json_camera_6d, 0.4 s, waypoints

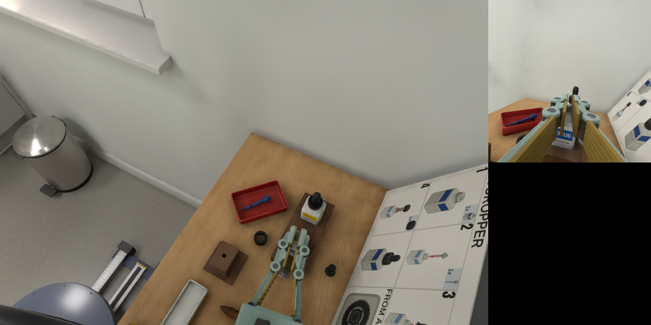R 109 163 753, 34 -78 53, 94 26 -22, 8. Camera 1689, -4 -55 -83
{"arm": {"position": [0.109, 0.163, 0.753], "rotation": [-0.035, -0.573, -0.819, 0.940, 0.259, -0.221], "gripper": 0.008}}

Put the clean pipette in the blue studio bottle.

{"arm": {"position": [0.109, 0.163, 0.754], "rotation": [-0.035, -0.581, -0.813, 0.940, 0.258, -0.224], "gripper": 0.023}}
